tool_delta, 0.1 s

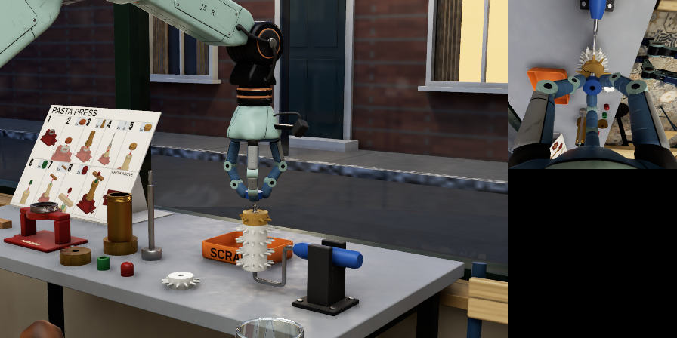R 2 230 1257, 0 100 2, -89 1 -45, 24, tips 0 -20 146, 17 10 146, -18 9 146. Base. Camera 403, 0 15 99, 100 0 0

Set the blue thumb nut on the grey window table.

R470513503500500510485t500513494i486491492m515492492 B500500500
